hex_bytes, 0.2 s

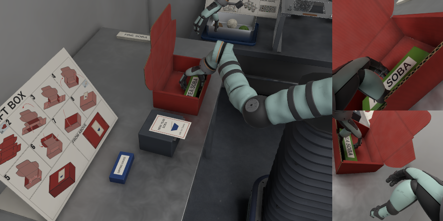R 162 613 1180, 0 100 0, -96 0 -29, 65, tips 13 0 104, 18 78 105, 3 78 105. L 92 732 949, 0 100 0, 96 0 -30, 40, tips 13 -13 104, 17 -65 105, 3 -65 105. Base. Camera 1556, -1 67 75, 100 1 0

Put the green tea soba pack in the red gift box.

8008008008008008003038008008008008008008008008007F980584D800800800B15800800800800800800800800800800800800
